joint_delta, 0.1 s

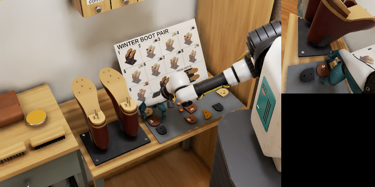R joints -27 41 92 19 -31 32, 302 -485 786, 0 0 -100, 96 -27 0, 66, tips 15 6 124, 24 88 125, 6 87 125, -9 40 66, -22 39 60. Torso joints 459. Base. Camera 368 581 1912, -1 -73 -68, -100 6 -4

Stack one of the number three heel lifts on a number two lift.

R508492487505505485499t500500500i500500500m500500500r500499500l500499499 B500500500
